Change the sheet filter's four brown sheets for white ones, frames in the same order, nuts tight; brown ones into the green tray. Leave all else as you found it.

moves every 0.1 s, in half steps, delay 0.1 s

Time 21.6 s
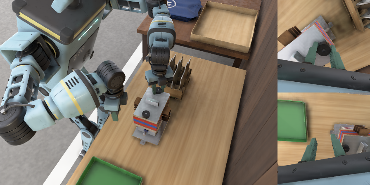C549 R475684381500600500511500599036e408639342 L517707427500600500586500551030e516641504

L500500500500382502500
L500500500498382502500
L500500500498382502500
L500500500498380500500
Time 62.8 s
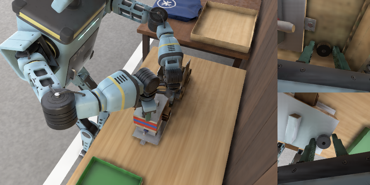C549 R503705395500600500504500400041e438638354 L534750441500600500540500592046e518666511

R500500500498618500500
R500500500498618500500e500490502
R500500500500618500500
R502500500500618500500
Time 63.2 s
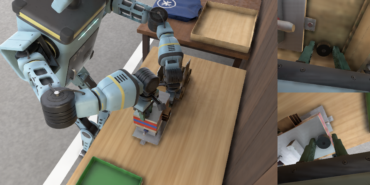C549 R503705395500600500418500442041e438636355 L535749441500600500540500592046e518665511

R500502500500618500500e503486505
R500500500498620500500
R500498502498620500500
R500498502500618500500
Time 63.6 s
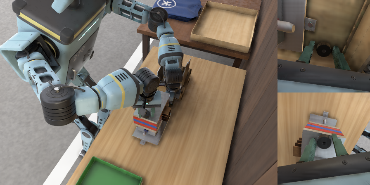C549 R503705395500600500402500517041e438634355 L535749441500600500540500592046e518665511

R500500500500588500483
R500500498500500500500
R500500500500420500500e500500500
R500500498500386500500
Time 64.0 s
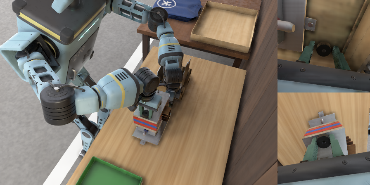C549 R503705395500600500401500514030e438634355 L535749441500600500540500592046e518665511

R500500498500380500500
R500500498502382500493
R500500498502382500504
R502500500500380500500e502504500
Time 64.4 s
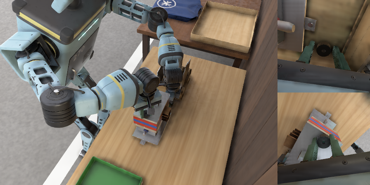C549 R503705395500600501420500440029e438637354 L535749441500600500540500592046e518665511

R502500500500380500500
R502500500500380500500
R502500500500382500500
R502500500502384500500e502506500
